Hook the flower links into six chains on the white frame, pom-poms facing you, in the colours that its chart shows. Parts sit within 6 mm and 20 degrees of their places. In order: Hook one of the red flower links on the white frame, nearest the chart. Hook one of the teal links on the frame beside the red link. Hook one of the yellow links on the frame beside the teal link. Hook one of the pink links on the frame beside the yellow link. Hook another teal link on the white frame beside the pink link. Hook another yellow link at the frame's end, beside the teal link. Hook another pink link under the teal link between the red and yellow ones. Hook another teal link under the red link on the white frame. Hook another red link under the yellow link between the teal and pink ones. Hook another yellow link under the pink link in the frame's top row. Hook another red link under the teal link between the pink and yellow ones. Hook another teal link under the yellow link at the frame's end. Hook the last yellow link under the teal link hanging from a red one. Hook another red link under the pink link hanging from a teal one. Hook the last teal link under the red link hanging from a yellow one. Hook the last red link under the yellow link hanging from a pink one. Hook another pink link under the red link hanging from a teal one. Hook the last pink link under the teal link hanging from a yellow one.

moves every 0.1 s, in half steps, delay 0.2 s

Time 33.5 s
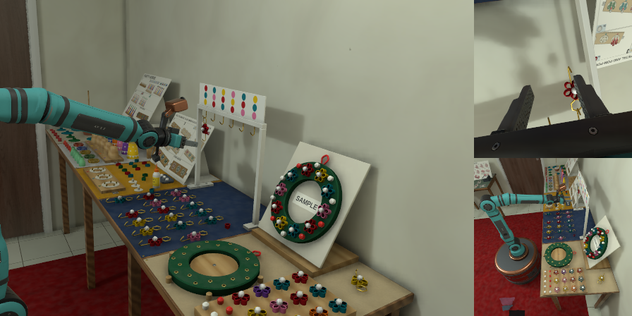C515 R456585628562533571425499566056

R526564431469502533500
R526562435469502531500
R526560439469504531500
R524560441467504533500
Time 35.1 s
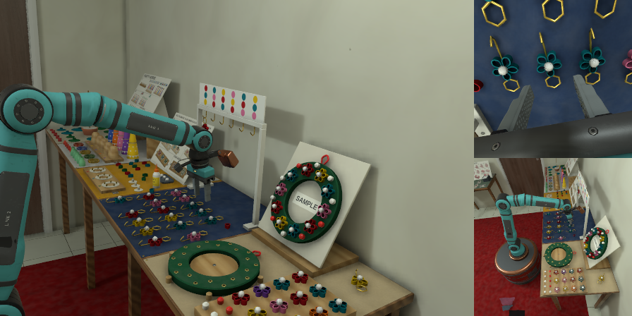C515 R471629593505600506433499575056

R498512498496500504500
hold
hold
hold
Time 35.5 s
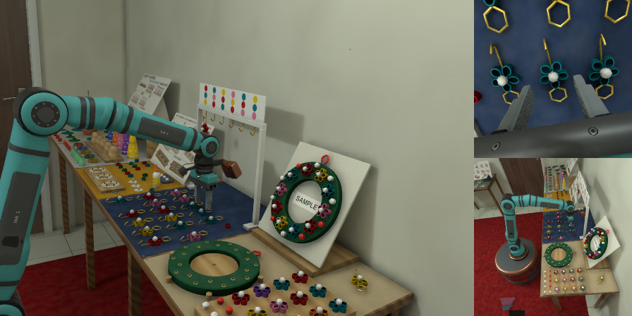C515 R472633592500600500434500575056

hold
hold
R498502500
R498502502
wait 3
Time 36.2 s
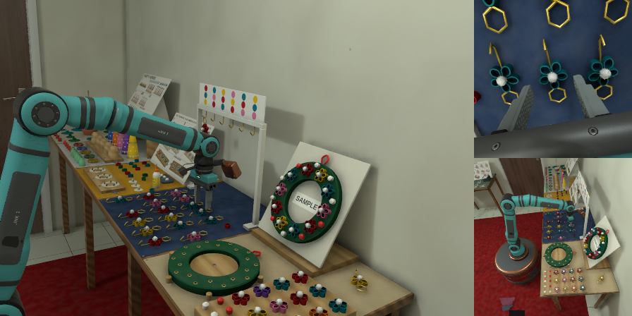C515 R472633593500600500434500575056

R498518498
R498534498
R498544498
R498538498
R498528498
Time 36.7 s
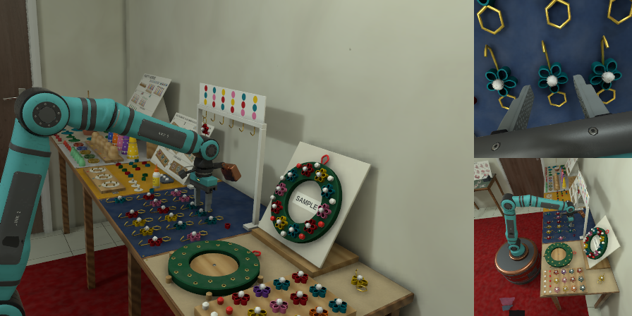C515 R471638593500600500434500575056

R498518498
hold
hold
hold
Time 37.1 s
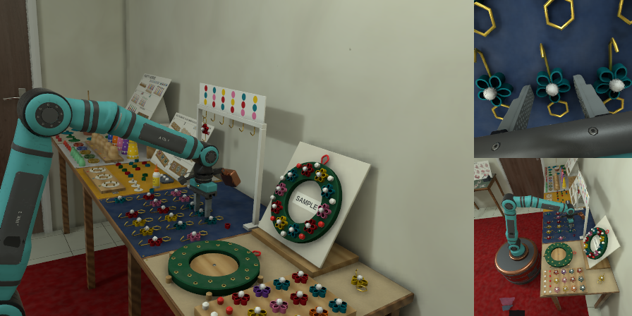C515 R471642593500600500434500575056

R498500500500500500466
hold
hold
hold
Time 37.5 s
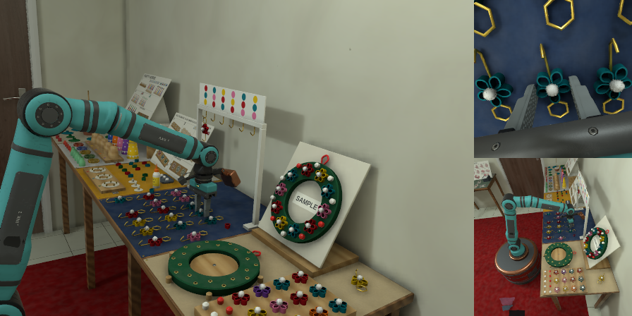C515 R471642593500600500434500575041

hold
hold
hold
hold
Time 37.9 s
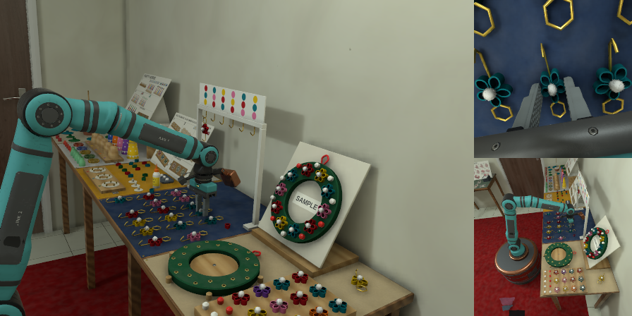C515 R471642593500600500434500575028

hold
hold
R500486500504500496500
R500470500510500492500
R498448504521498485500
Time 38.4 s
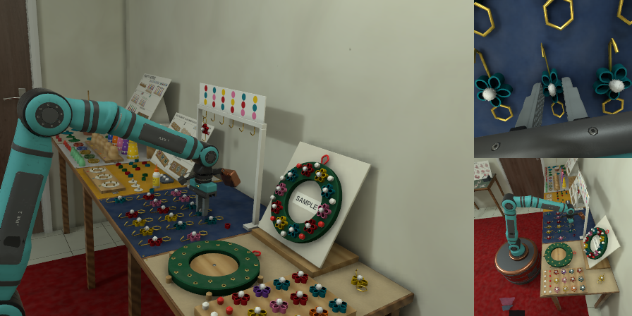C515 R471641593500600500434500575026

R496438508529498479500
R494432512533496473500
R493434516535496471500
R493434520535496471500
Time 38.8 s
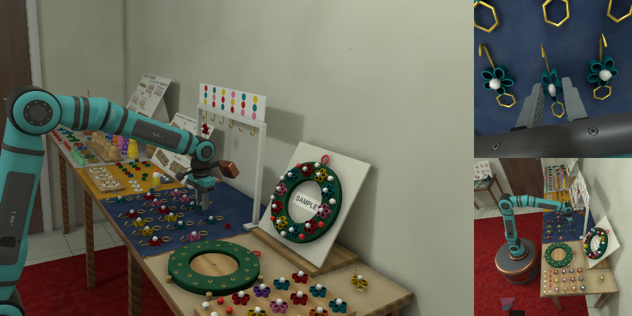C515 R471632594510599513433497574026

R491432524533496471500
R489432528533496471500
R487432530533496469500
R489432532533498467500
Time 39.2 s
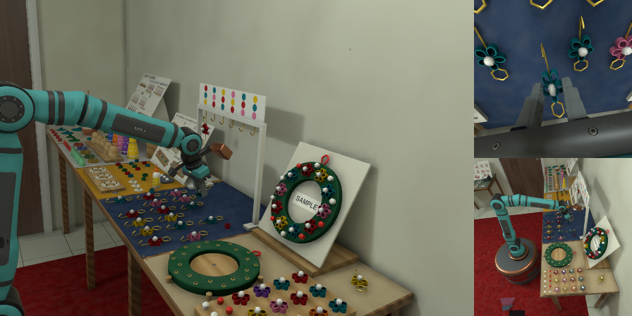C515 R470620598527590535430493571026

R489430534531498467500
R487428538531498467500
R487428540531498467500
R487428544531500467500
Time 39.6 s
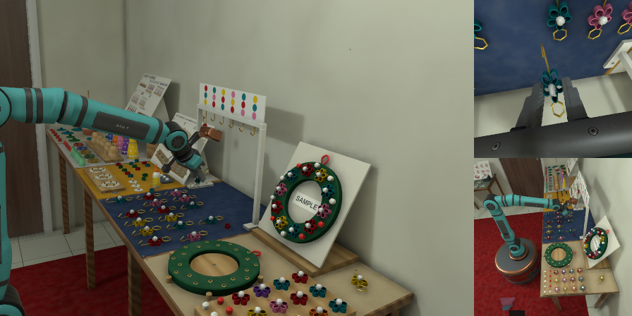C515 R467605605544571554427494568026

R487426546529502467500
R486424550529504465500
R486422552529506465500
R490422556529508465500
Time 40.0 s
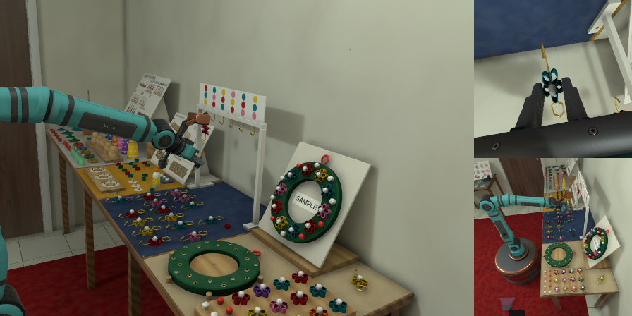C515 R465593613556552564427496568026

R496424560527510465500
R502426566527514467500
R508430566525518467500
R522440565523522471500
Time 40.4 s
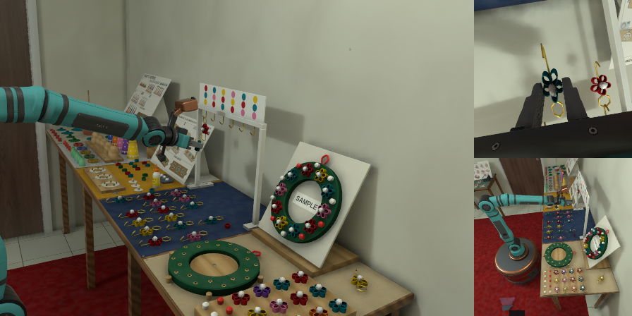C515 R464578623569526568430500571026

R532452559519524473500
R536472547515522480500
R531486533508516486500
R519496517504508492500
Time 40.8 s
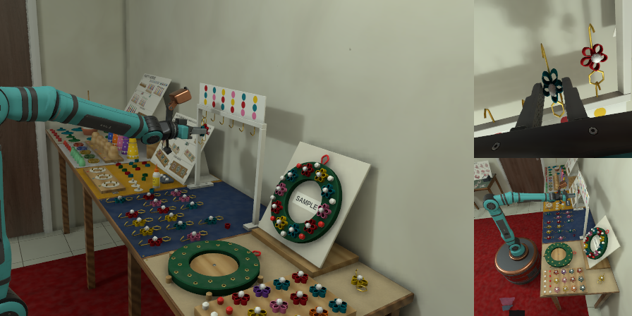C515 R469567635580504559441501580026

R508498506502504496500
hold
hold
hold
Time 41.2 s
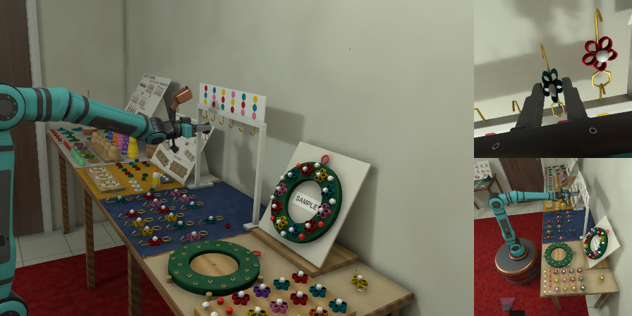C515 R472566638584498555445501584026

hold
hold
R500500496
hold
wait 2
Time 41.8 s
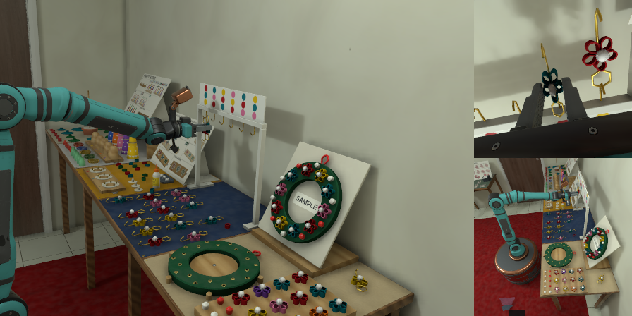C515 R472566638584498554446501584026

R508500504
R518502511
R524508515
R522512513
R514514506
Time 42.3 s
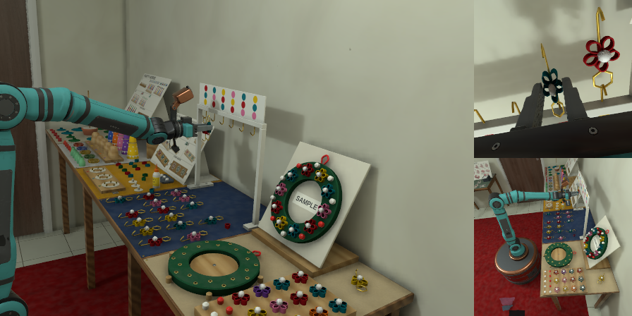C515 R474567640584498554446501584026

R508518502
R504518500
R502514498500500500530
R500508498
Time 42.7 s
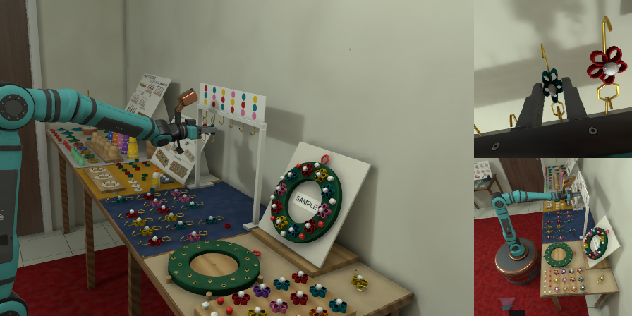C515 R477570641584498555445501584026

hold
hold
hold
hold
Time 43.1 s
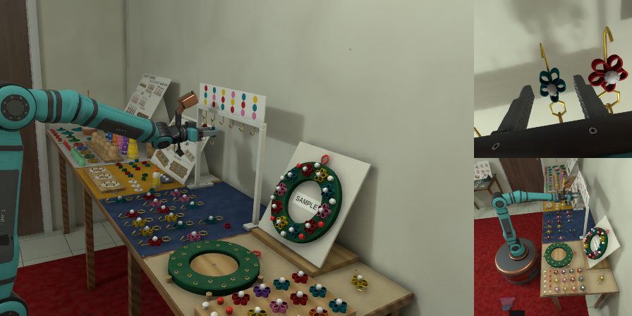C515 R477571642584498555445501584056

R484500487498496504500
R469504477498490508500
R447512456493482516500
R436526442489476522500
R430538428485476530500
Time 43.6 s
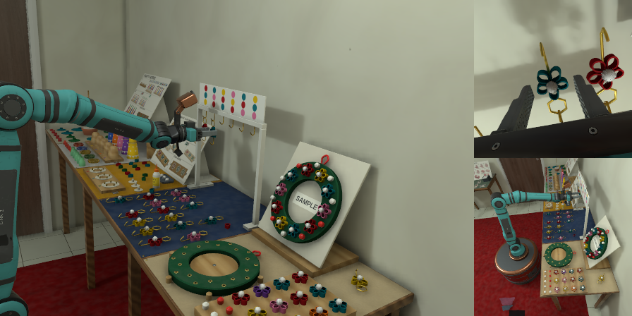C515 R472572638581503559441500581056

R429548420481476533500
R431558414479480535500
R431564408477482535500
R433568404477488537500
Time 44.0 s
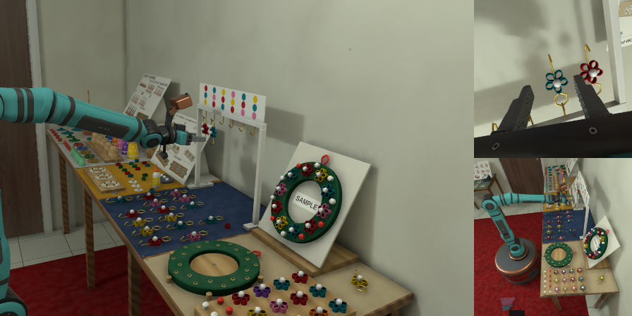C515 R459580624568525569430496571056

R435568402475490537500
R437570398473494537500
R437566400471496537500
R437566404469500537500
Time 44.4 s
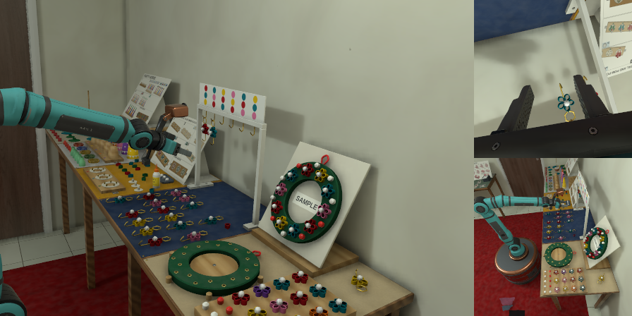C515 R447592606555550567427490567056

R439564408469502535500
R441564412469504533500
R443562416467504533500
R446560422467506533500
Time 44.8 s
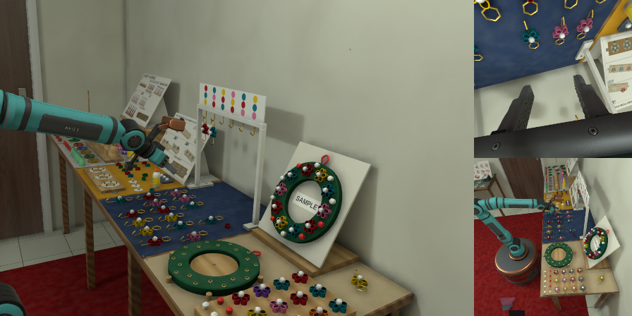C515 R437603591543570557429487569056

R452560428465506533500
R456558437465506531500
R460556445465506529500
R465556455465506529500
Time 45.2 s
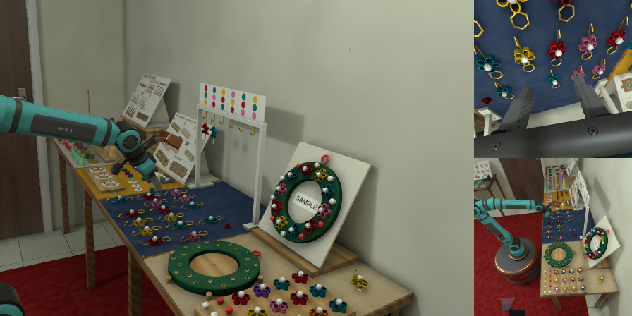C515 R427614576528588539434488574056

R471554461463506529500
R479556469463504527500
R483554477465504525500
R488550486473502519500
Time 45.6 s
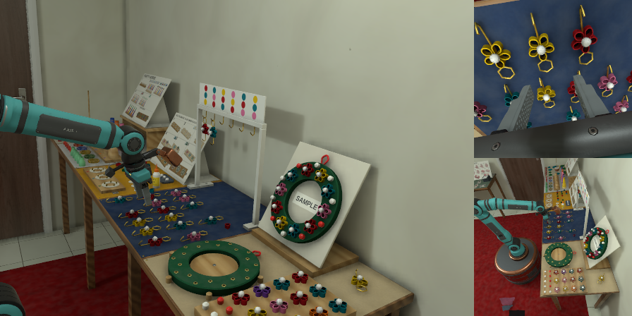C515 R421624568512598517439494579056

R494540494482502513500
R496524496490500508500
hold
hold
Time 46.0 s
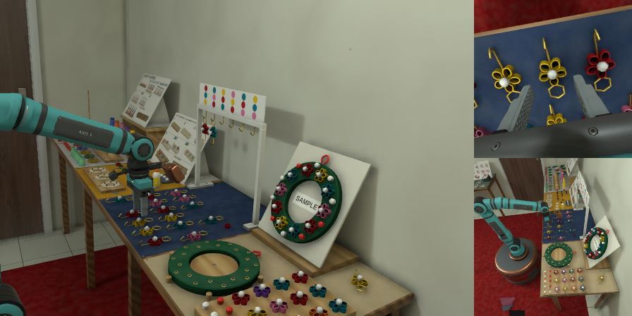C515 R419632565501600501441500580056

hold
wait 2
R498502502
hold
hold
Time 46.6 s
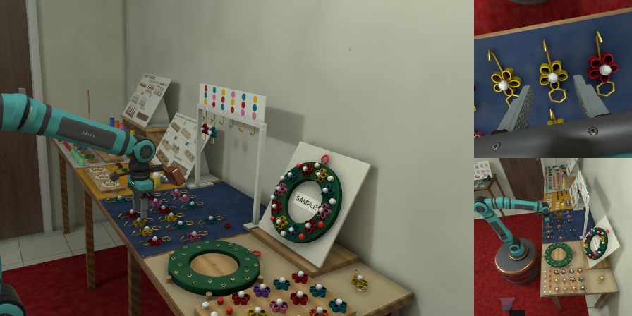C515 R419633565500600500441500580056

hold
R500518498
R500534498
R500544500
R498540500500502498500
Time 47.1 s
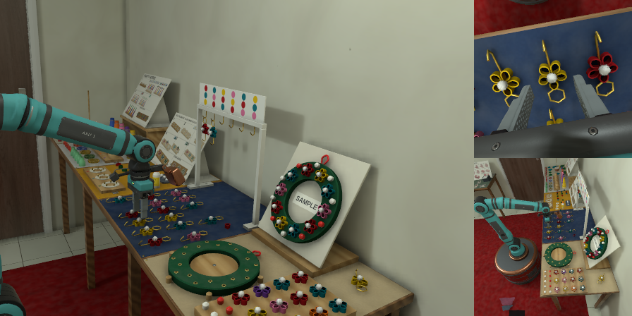C515 R419635565500600500441500580056

R498530500
R498518498
hold
hold
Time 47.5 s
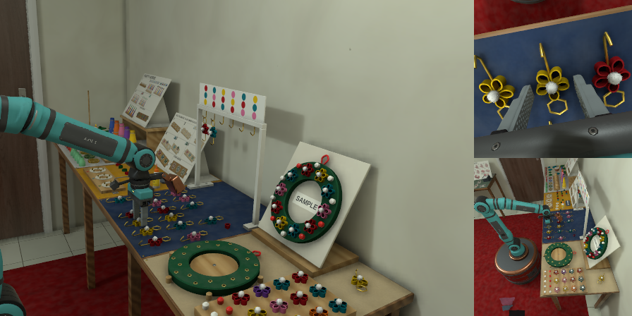C515 R419641565500600500441500581056

hold
R500502500500500500466
hold
hold
hold
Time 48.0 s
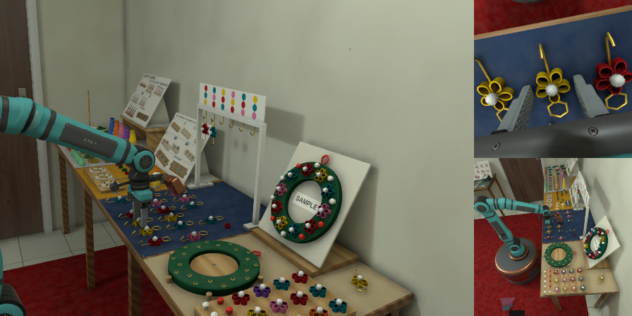C515 R419642565500600500441500581044

hold
hold
hold
hold
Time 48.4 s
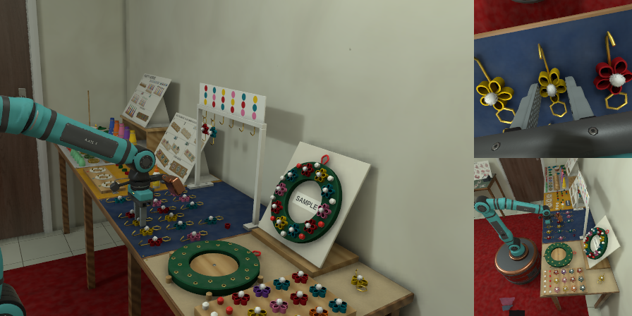C515 R419642565500600500441500581030

hold
hold
R498488500504498496500
R500472502510498492500
